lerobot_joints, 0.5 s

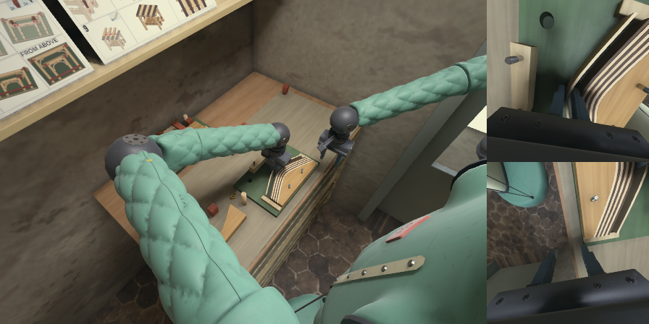R joints 43 80 -76 134 60 -72 -43, 458 -392 119, 0 1 -100, 98 19 0, 48. L joints 82 0 -118 92 80 -63 15, 601 -240 50, -1 0 -100, -99 -16 1, 14. Torso joints 900. Base. Camera 199 224 914, 48 -36 -80, -66 -75 -5
{"right_j1.pos": 42.8, "right_j2.pos": 79.5, "right_j3.pos": -76.1, "right_j4.pos": 133.6, "right_j5.pos": 60.3, "right_j6.pos": -72.3, "right_j7.pos": -43.1, "right_grip.pos": 44, "left_j1.pos": 81.9, "left_j2.pos": -0.1, "left_j3.pos": -117.5, "left_j4.pos": 91.5, "left_j5.pos": 79.9, "left_j6.pos": -62.8, "left_j7.pos": 15.2, "left_grip.pos": 13, "t1.pos": 900.4, "forward.pos": 0.0, "left.pos": 0.0, "turn_left.pos": 0.0}

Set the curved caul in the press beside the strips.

{"right_j1.pos": 42.8, "right_j2.pos": 79.6, "right_j3.pos": -76.1, "right_j4.pos": 133.6, "right_j5.pos": 60.3, "right_j6.pos": -72.3, "right_j7.pos": -43.2, "right_grip.pos": 44, "left_j1.pos": 84.6, "left_j2.pos": 1.2, "left_j3.pos": -116.4, "left_j4.pos": 94.8, "left_j5.pos": 81.5, "left_j6.pos": -64.0, "left_j7.pos": 16.0, "left_grip.pos": 12, "t1.pos": 900.7, "forward.pos": 0.0, "left.pos": 0.1, "turn_left.pos": 0.0}
